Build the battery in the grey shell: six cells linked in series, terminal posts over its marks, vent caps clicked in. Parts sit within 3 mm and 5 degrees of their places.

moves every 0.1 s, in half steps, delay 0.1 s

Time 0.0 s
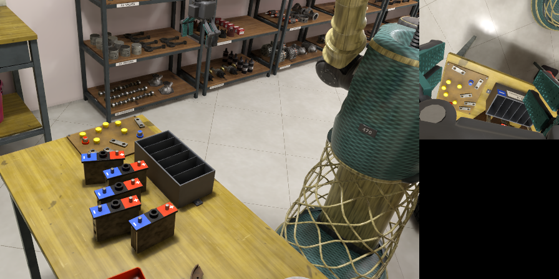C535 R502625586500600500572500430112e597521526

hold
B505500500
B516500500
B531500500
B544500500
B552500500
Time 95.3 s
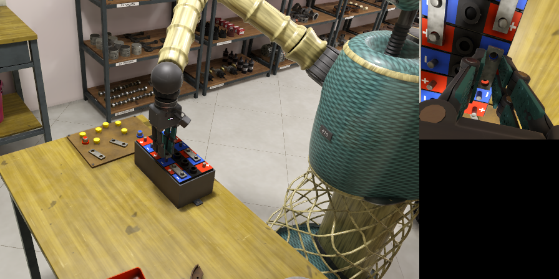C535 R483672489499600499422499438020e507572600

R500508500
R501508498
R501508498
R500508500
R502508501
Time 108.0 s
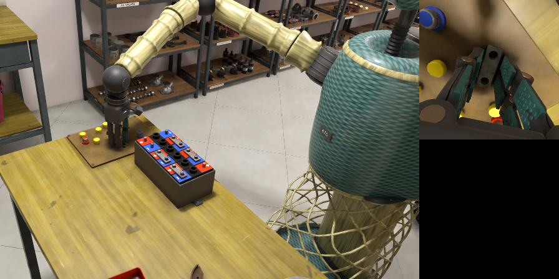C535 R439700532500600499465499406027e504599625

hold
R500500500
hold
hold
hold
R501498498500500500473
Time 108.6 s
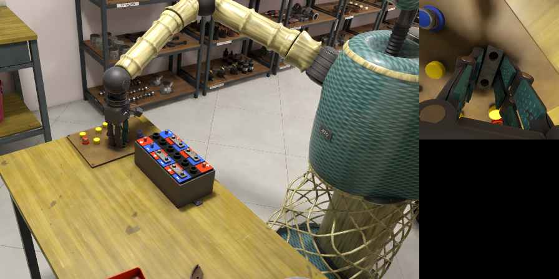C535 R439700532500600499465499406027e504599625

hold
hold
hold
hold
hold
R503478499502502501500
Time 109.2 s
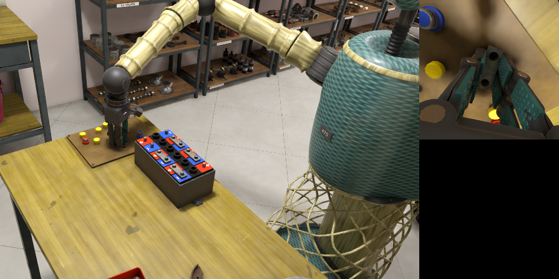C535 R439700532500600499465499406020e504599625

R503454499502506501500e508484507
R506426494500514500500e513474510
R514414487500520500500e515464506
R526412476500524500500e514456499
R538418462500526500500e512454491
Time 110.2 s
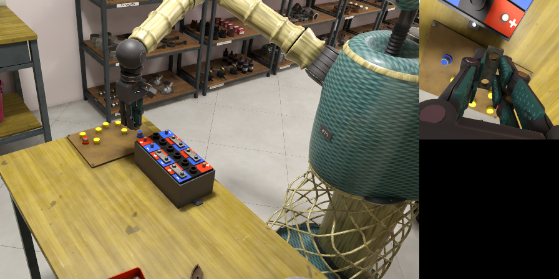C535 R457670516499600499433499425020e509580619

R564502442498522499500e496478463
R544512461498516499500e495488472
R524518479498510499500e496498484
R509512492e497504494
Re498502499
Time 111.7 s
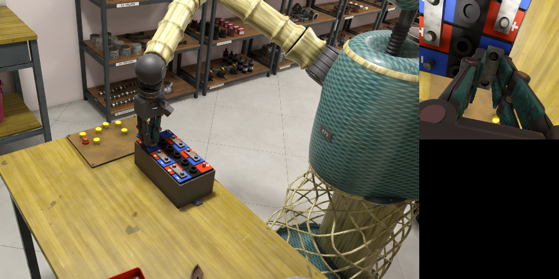C535 R469675505499600498423499436020e507577612

R500510500
R502508501
R502506501
Re497508501
hold
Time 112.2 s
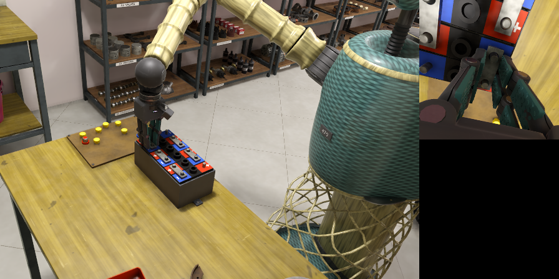C535 R470677505500600498423499436020e507579612

hold
hold
R501502498502500501510
R501502498500500500503
R500500500500500500500
hold
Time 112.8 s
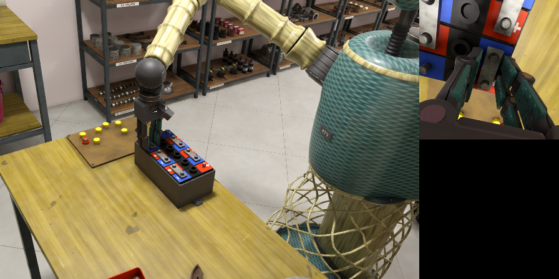C535 R469677505500600499423499436023e507579612

hold
R501500498
hold
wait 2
R501470498
R500444504e514480512
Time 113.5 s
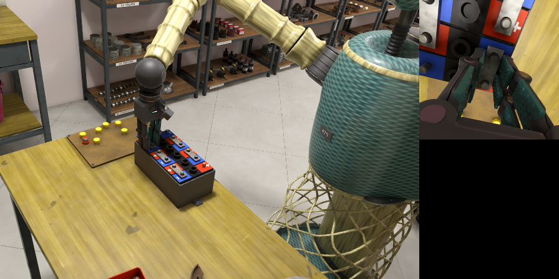C535 R469675505500600499423499436023e507578612

R490444533e519488539
R480464567e522502561
R471484590e526512575
R470502596e525520577
R470514596e524528574
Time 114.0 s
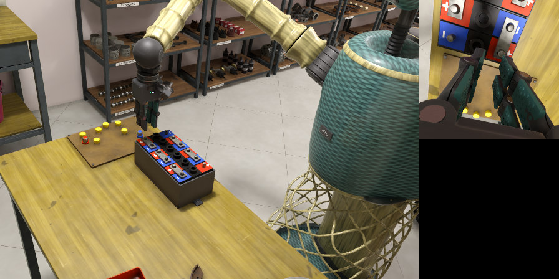C535 R465667521499600498423498436023e514579629

R472524592e523530569
R476544585e517536558
R478560575e511538545
R484576555e502538529
R489580535e495534516
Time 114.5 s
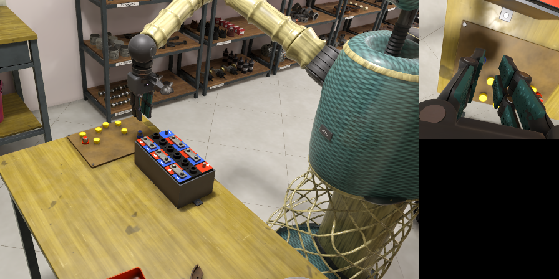C535 R457678544499600499423499436023e517589643

R494566518e493526505
R499546506
R502522501
hold
hold
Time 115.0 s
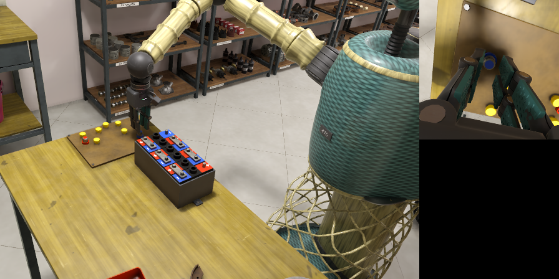C535 R456692547499600499423499436023e516593644

R501498498
R501502498500500500504
R501514498
R501526498
R500528500
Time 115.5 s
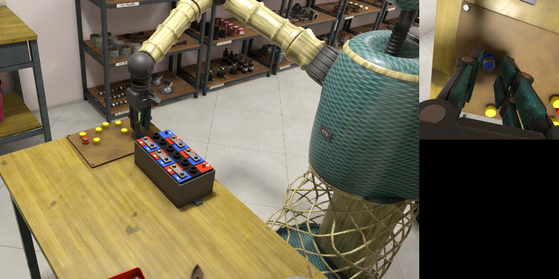C535 R456694547499600499423499436027e515593643

R500520500
R503510499
hold
hold
hold
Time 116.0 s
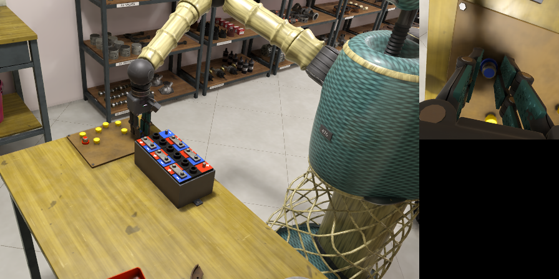C535 R456698547499600499423499436027e515594642

R500500500500500500473
hold
hold
hold
hold
hold
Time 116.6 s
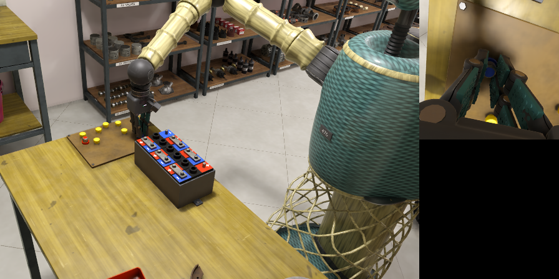C535 R456698547499600499423499436014e515594642

hold
hold
R501474498e504498505
R502446497e512488511
R508418491e516474509
R517404482e517464503
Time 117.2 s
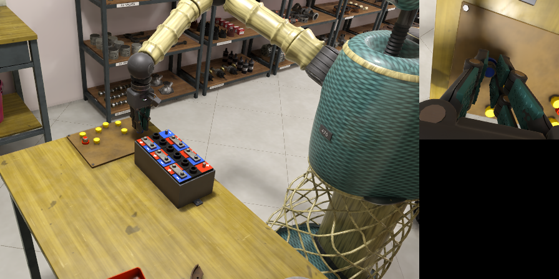C535 R457687547499600499423498436014e517591644

R532404468e515458495
R548416454e510458487
R560438440e502462476
R571460430e496464467
R573482426e491470460
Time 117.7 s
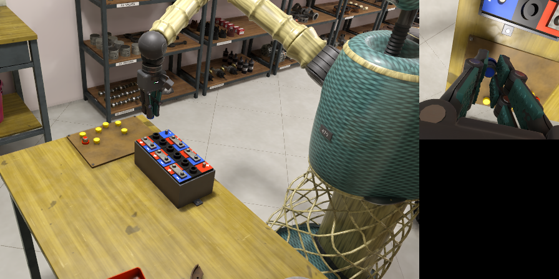C535 R473667531499600499423499436014e519580640

R568494431e487474458
R551508451e489486468
R530516471e490498481
R512514486
R504506498
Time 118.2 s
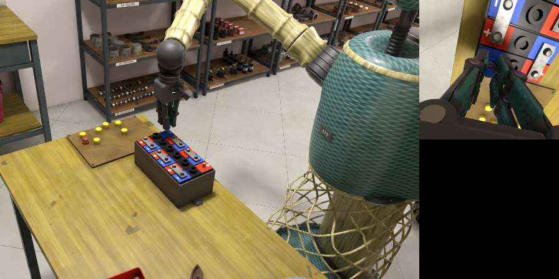C535 R482670522499600499423499436014e516577632

hold
hold
hold
R498504499
R499508497
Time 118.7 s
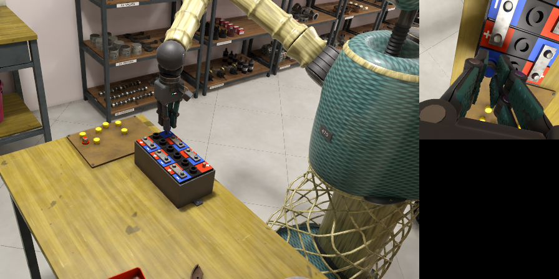C535 R482670522499600499423499436014e516577632

R501508498
R501508498
R500508500
R500510500
R500510500
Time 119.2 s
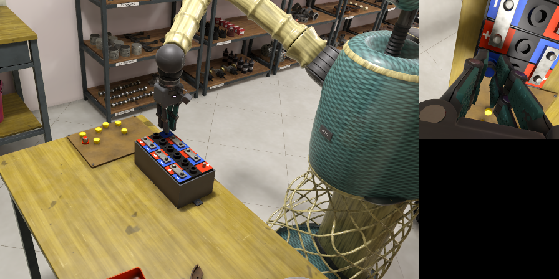C535 R482673522500600499423499436014e515578632

R503508499
R501506498
R500506500
R500504500
hold
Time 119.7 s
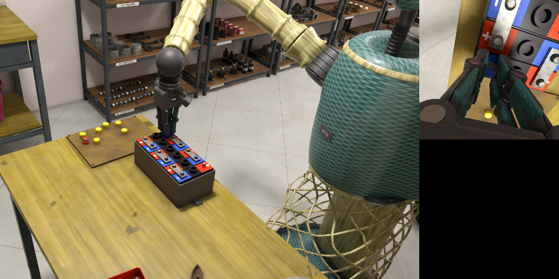C535 R482675522499600499423499436014e515578631

hold
R501502498500500500510
R501502498500500500509
hold
hold
hold
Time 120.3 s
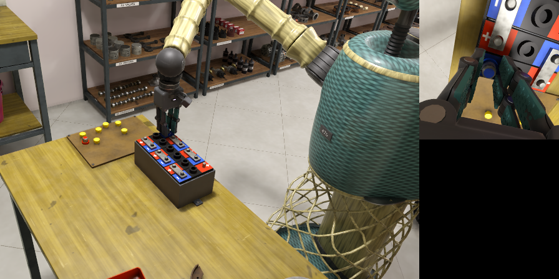C535 R482675522500600499423499436023e515578631

hold
R500468500e508492507
R493438500e513484510
R463440504500506500500e508486502
R426462508500512500500e498496492
R400482509500512500500e488506481
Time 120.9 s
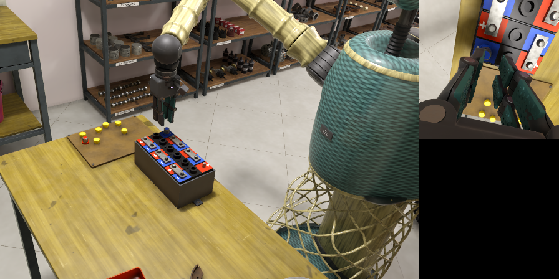C535 R474664523499600499420499440023e516576632

R394494512500512500500e482510476
R395502513502514501500e479514472
R395506511502514501500e477516468
R395512511501514503500e474518464
R392516511501514503500e473520459
